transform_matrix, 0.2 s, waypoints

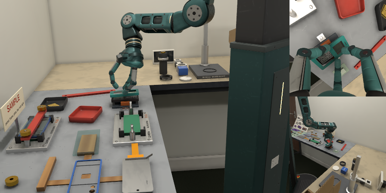R 354 188 70, 22 29 -93, 97 -17 18, 36, tips 0 -31 152, 17 10 149, -25 15 152. Base. Camera -597 905 441, 71 -62 -33, -67 -74 -4
matrix: 0.112 0.969 0.221 0.354 0.942 -0.175 0.286 0.188 0.315 0.176 -0.932 0.070; gripper: 0.036; thumb: 0.000 -0.031 0.152; index: 0.017 0.010 0.149; middle: -0.025 0.015 0.152
base: 0.000 0.000 0.000

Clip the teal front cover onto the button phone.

matrix: 0.115 0.969 0.220 0.354 0.943 -0.176 0.284 0.187 0.314 0.175 -0.933 0.069; gripper: 0.019; thumb: 0.000 -0.021 0.149; index: 0.014 0.008 0.148; middle: -0.012 0.008 0.147
